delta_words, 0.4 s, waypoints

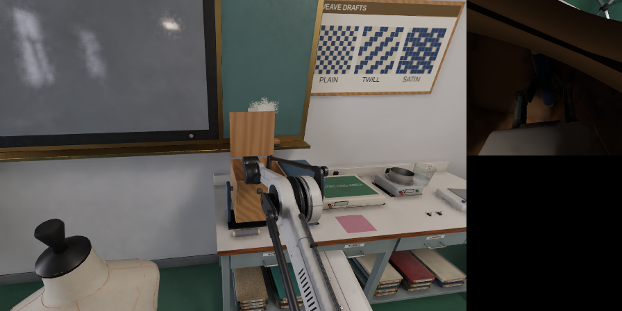R 80 677 881, -2 100 -2, -81 -2 -59, 27. Base. Camera 800, 0 40 92, 100 0 0

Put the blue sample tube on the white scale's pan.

R up 21 tipaway 0 close 27 B500500500
